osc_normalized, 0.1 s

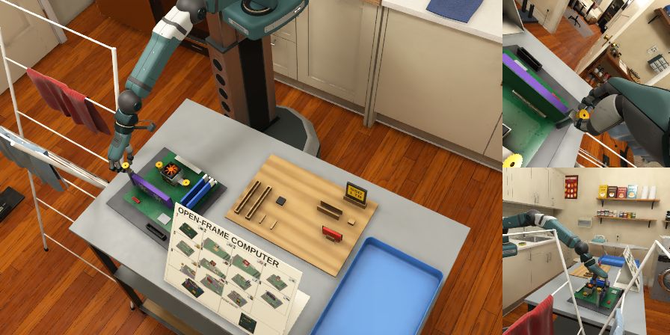R 204 -759 128, -1 -1 -100, 19 -98 1, 17, tips 15 29 124, 24 60 126, 6 63 125. Base. Camera 1332 -1025 1547, -47 32 -82, 67 74 -9

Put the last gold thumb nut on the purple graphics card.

[0.001, -0.003, -0.009, 0.000, 0.000, 0.000, 0.95, 0.000, 0.000, 0.000, 0.000, 0.000, 0.000, 0.000, 0.000, 0.000, 0.000, 0.000, 0.000]
